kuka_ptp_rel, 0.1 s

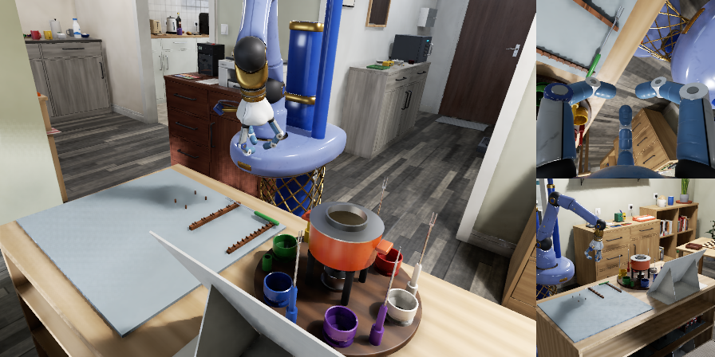R joints -19 19 15 105 0 71 -148, 368 204 206, -25 -7 -97, -97 -1 25, 28, tips 0 -22 132, 19 11 132, -19 11 132. Torso joints 463. Base. Camera 1036 734 531, -73 -53 -44, -61 79 6

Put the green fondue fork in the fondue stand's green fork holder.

PTP_REL {A1 0.23, A2 3.08, A3 0.07, A4 -0.05, A5 0.49, A6 -2.83, A7 -0.10}
GRIP(28.0)
